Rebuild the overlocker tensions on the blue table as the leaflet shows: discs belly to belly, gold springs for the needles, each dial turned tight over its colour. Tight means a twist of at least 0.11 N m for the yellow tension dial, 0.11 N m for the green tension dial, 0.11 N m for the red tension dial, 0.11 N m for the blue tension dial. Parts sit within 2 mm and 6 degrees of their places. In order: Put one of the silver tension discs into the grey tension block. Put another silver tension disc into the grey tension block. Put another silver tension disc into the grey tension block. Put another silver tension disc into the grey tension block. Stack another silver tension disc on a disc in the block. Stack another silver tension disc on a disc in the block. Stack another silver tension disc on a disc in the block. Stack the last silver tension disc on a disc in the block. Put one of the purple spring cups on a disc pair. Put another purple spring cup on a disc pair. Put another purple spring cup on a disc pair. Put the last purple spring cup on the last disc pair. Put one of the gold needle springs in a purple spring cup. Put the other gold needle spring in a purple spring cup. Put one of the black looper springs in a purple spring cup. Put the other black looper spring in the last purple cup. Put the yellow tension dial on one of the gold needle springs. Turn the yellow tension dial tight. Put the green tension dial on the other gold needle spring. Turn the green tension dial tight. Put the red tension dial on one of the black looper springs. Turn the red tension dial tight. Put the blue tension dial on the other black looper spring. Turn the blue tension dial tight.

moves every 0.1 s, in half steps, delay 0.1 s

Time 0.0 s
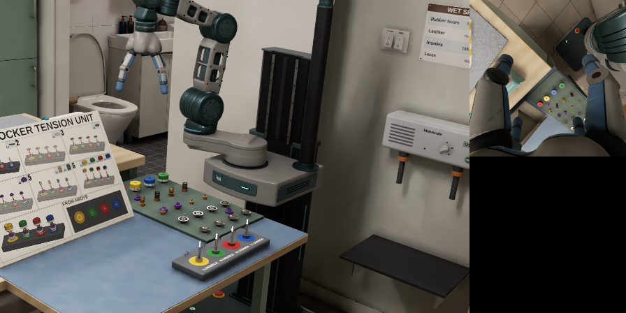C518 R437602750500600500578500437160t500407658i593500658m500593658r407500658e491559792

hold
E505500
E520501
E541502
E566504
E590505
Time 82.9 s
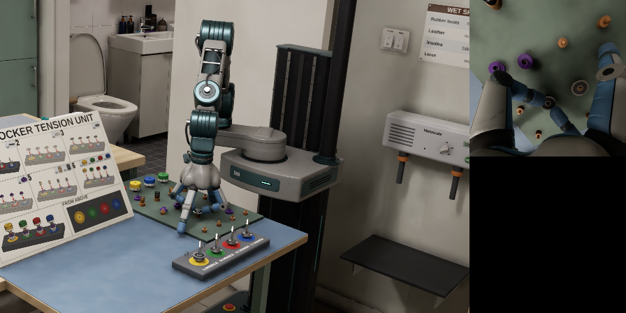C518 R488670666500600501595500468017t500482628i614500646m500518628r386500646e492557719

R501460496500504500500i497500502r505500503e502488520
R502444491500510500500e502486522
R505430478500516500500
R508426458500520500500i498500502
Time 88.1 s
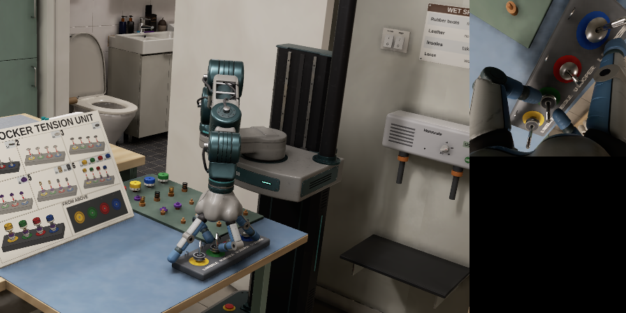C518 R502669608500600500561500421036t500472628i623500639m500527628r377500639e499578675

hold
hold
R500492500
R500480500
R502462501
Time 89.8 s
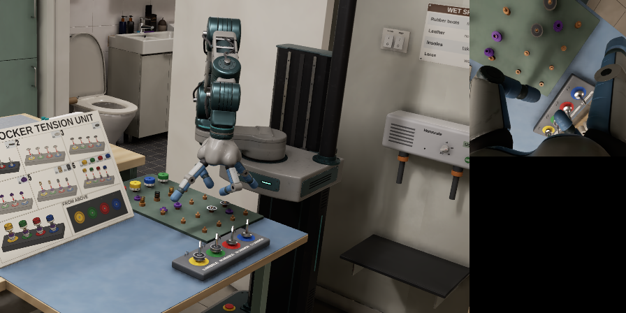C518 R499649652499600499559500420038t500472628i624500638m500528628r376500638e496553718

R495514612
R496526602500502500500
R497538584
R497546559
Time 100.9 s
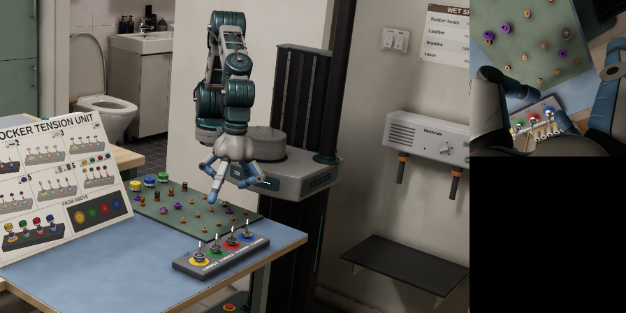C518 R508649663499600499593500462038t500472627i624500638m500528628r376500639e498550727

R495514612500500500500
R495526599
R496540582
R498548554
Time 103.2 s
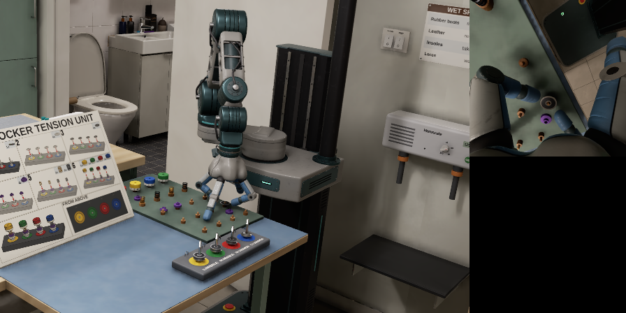C518 R506674688499600499593500462038t500472627i624500638m500528628r376500639e500551732

hold
Rt500505500m500495500
hold
Rt500505500m500495500
Rt500505500m500495500
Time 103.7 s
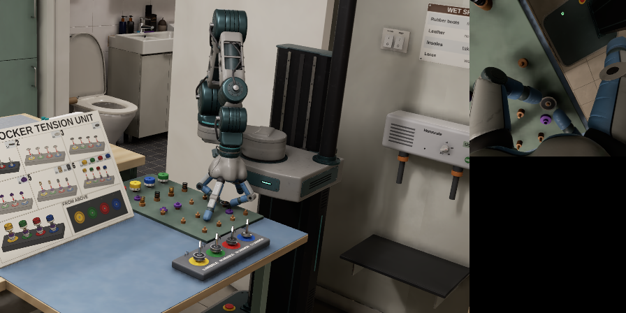C518 R506674688499600499593500462029t500476627i624500638m500524628r376500639e500551732

Rt500505500m500495500
Rt500505500m500495500
Rt500505500m500495500
Rt500503500m500497500
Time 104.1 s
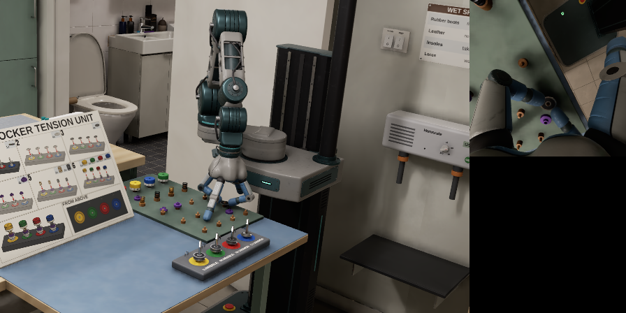C518 R506674688499600499593500462018t500482628i624500638m500519628r376500639e500551733

Rt500500499i499500501m500498498r501500500
Rt500502498i497500503m500497498r503500503
Ri496500504r506500505
Ri494500505r507500505
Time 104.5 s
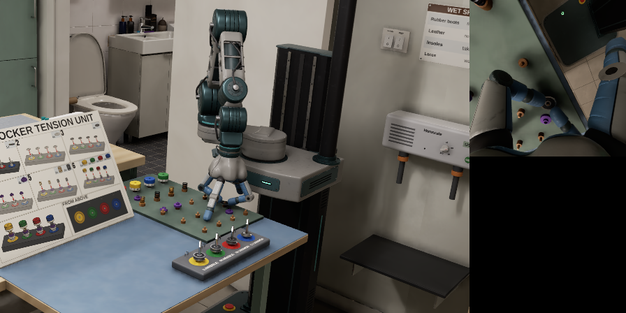C518 R506674688499600499593500462017t500482627i622500640m500518627r379500640e500551733

R500498500i493500505r507500505
R500492500i493500505r507500505
R500486503i494500504r505500504
R502480501
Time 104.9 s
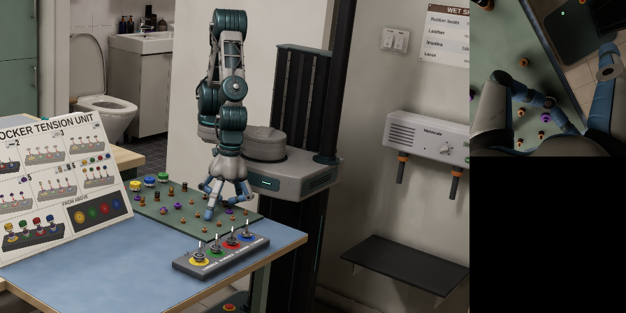C518 R506672688499600498593500462017t500483627i614500646m500519628r385500645e499551734

R500474500i497500502r504500503
R501460496i498500502r505500503
R501446493
R505432478i498500502r503500502
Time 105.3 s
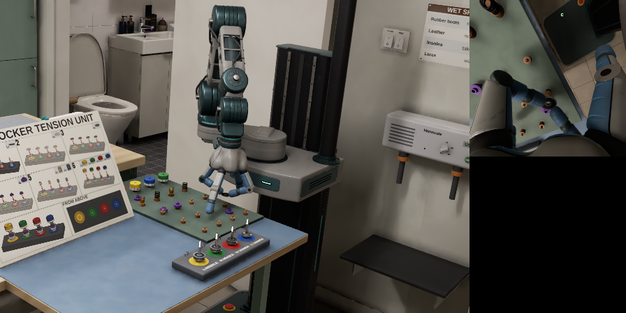C518 R507664688499600498593500462017t500483627i612500648m500519628r390500648e498548740

R510426459
R516436436503500500500
R519452415
R522472402
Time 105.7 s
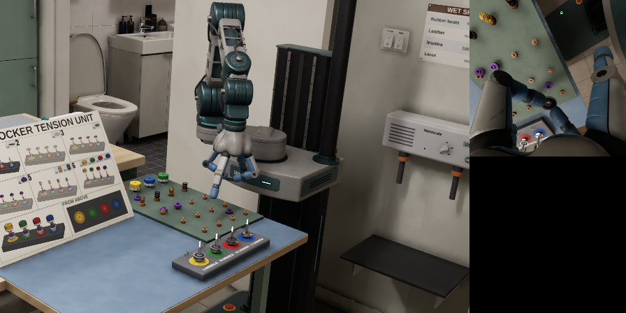C518 R509651676500600499593500462017t500483627i610500649m500518628r391500649e498548736

R524486396
R524496396
R526500398
R524504399e517534414
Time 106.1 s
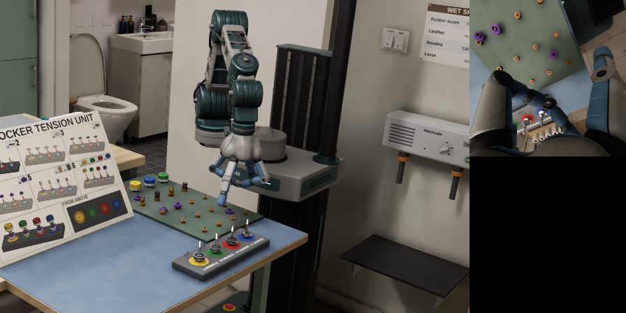C518 R515649654500600500593500462017t500483627i610500649m500518628r391500649e500552718

R525510402
R520516414498500499500
R516522428
R510526452
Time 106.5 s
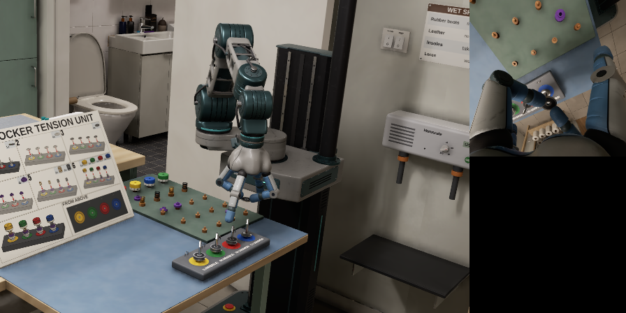C518 R519652636500600501593500462017t500483627i610500649m500518628r391500649e504559701

R507528469
R504524485
R501520496
R500514500
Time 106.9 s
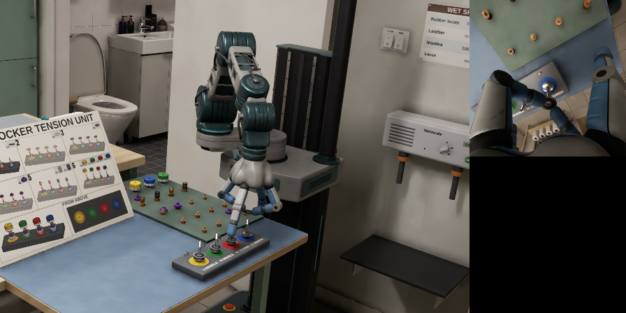C518 R520657632500600500593500462017t500483627i610500649m500518628r391500649e505562696

R500510500
hold
hold
hold
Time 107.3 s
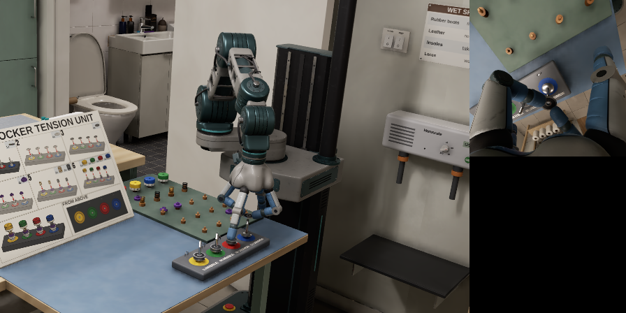C518 R520658632500600500593500462017t500483627i610500649m500518628r391500649e505563696

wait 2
R499502502
R499504502
R499506502
R499508502
R500510500
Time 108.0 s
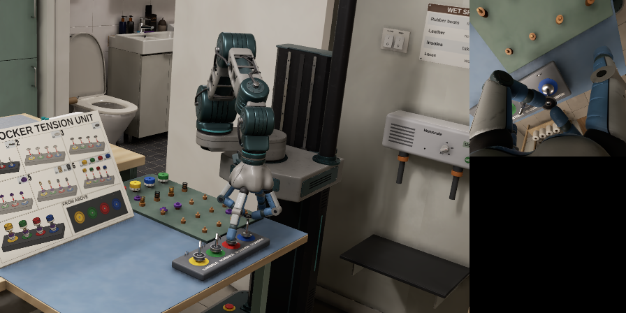C518 R520659632500600500593500462017t500483627i610500649m500518628r391500649e505563696

R500508500
R500508500
hold
hold
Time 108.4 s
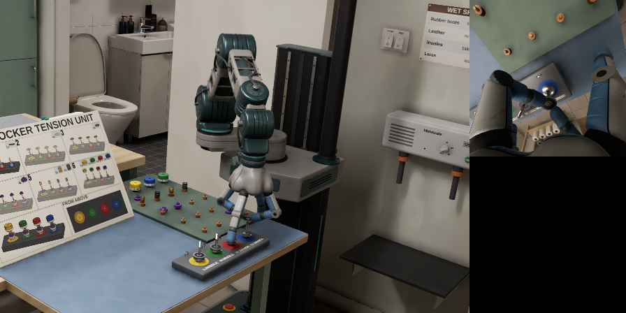C518 R520661632500600500593500462017t500483627i610500649m500519628r391500649e505563695

hold
R500510500r499500500
R499520502i502500499m500498498r498500499
R499530502t500501500i503500498r496500498
R500532500i504500497r495500497
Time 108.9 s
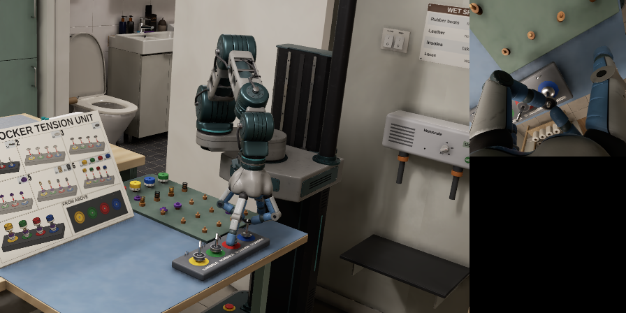C518 R520663632500600500593500462017t500483627i611500649m500519627r390500649e505564694

R499536502i504500496r495500496
R498532499i504500496m500498500r495500496
R499510502500500500500i504500497r494500495
Ri504500498
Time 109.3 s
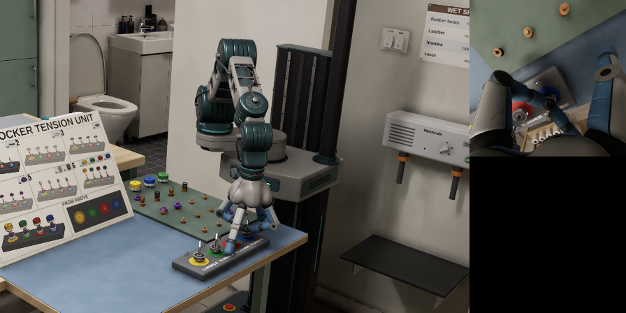C518 R520669632500600500593500462017t500483628i615500645m500519628r383500645e506566692

Ri503500498
R500500500m500498499r498500498
Ri501500499
Rt500499499i501500499m500499499
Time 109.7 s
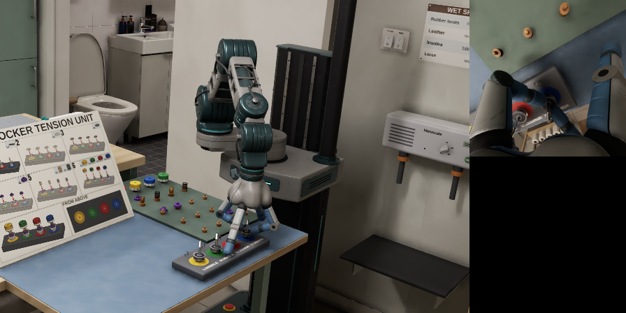C518 R520669632500600500593500462017t500483628i619500643m500519628r380500641e506566692

Rt500496500i502500498m500502500r498500498
Rt500492500i504500496m500506499r497500497
Rt500492500i504500496m500507499
Rm500506500
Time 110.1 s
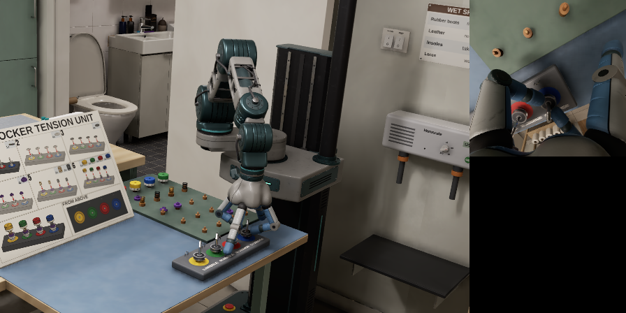C518 R520669632500600500593500462025t500478627i622500640m500522627r377500639e506566692

hold
hold
hold
R500492500
R500482500
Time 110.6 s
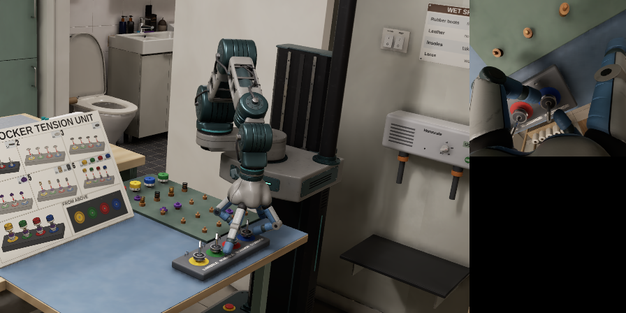C518 R520669632500600500593500462033t500474627i624500639m500526628r376500638e506566693

R500462500
R500442500
R498432509500502500500
R495436522500504500500e490476538
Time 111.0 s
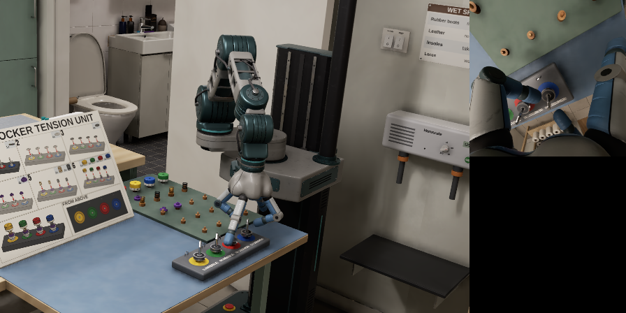C518 R520660632500600500593500462034t500474627i624500638m500526628r376500638e505562697

R491448547500508500500e488472557
R483462576500514500500e484470577
R478476598500518500500e482464593
R477488609499518502500
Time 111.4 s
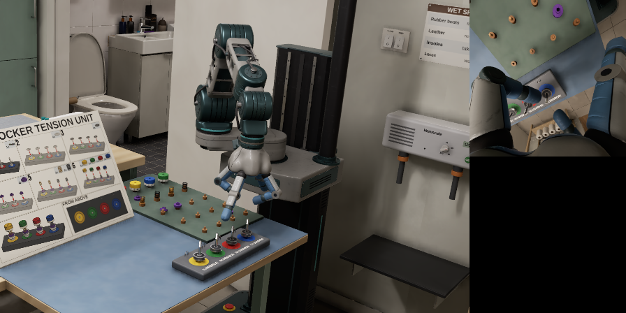C518 R517650644500600499589499455034t500474627i624500638m500526628r376500638e502555712

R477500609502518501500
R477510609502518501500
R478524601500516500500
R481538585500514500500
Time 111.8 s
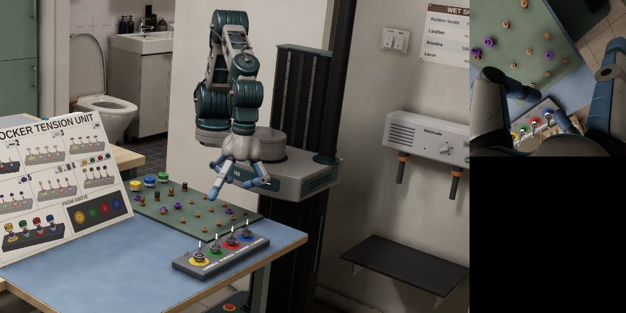C518 R512650667499600498583500444034t500474627i624500638m500526628r376500638e499549731

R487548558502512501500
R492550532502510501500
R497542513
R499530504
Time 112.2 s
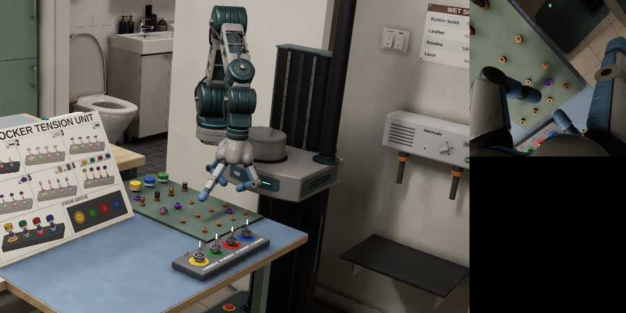C518 R510660677498600498578500437034t500474627i624500638m500526628r376500638e499549733

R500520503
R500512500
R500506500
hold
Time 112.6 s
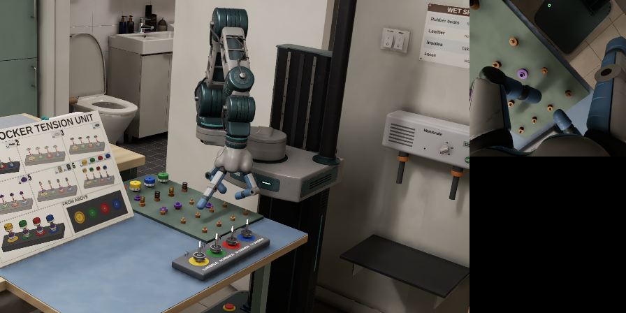C518 R510664678498600498578500437034t500474627i624500638m500526628r376500638e500550731

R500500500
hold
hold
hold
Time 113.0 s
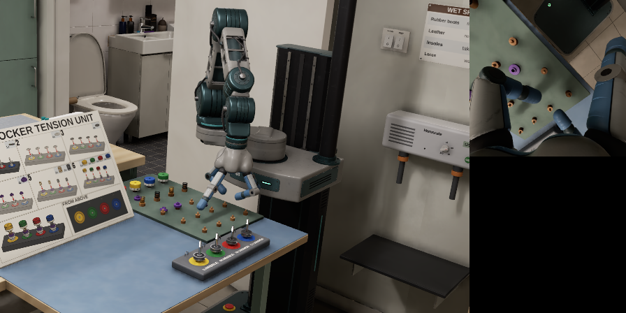C518 R510664678498600498578500437034t500474627i624500638m500526628r376500638e500550731

R492500504
R481500511
R468500518
R457500525
R450500527
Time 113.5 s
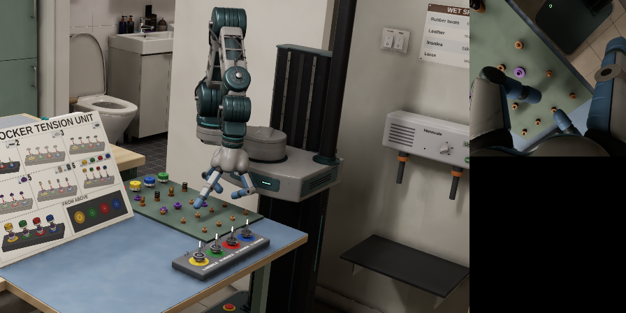C518 R505664680498600498578500437034t500474627i624500638m500526628r376500638e498549734

R453500527
R460500522
R469502516
R478500511
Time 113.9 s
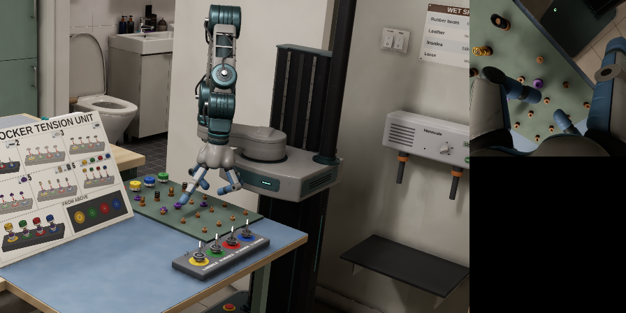C518 R496664685498600498578500437034t500474627i624500638m500526628r376500638e495549738

R487500507
R491500505
R493500505
hold
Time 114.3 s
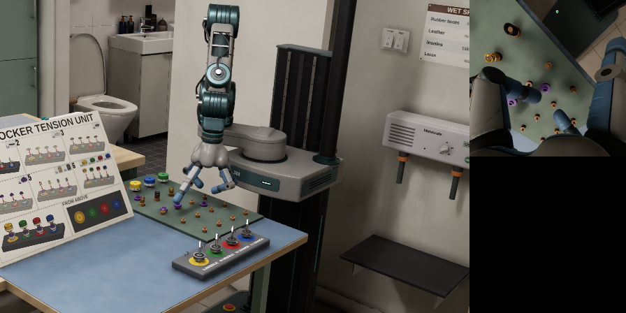C518 R493664687498600498578500437034t500474627i624500638m500526628r376500638e495548740

hold
hold
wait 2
R497508500t500501500m500498499
R494516501t500503498i498500502m500494496r502500502
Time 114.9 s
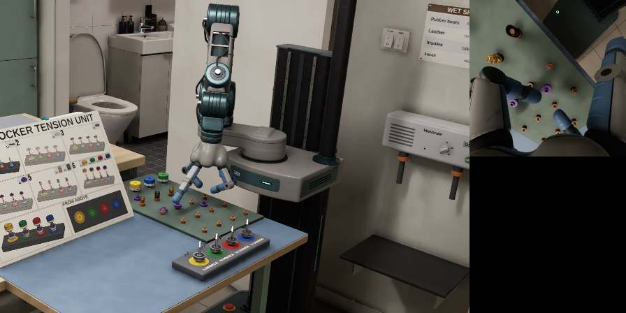C518 R493664687498600498578500437034t500474627i624500638m500526628r376500638e495549739

R494526501t500501499i500500499m500497498r501500500
R497532500500502500500t500504497i498500502m500493496r503500502e501514480
R499534502t500501500i501500499m500499500r499500499e502518478
R500528503t500504498i498500502m500495498r503500502
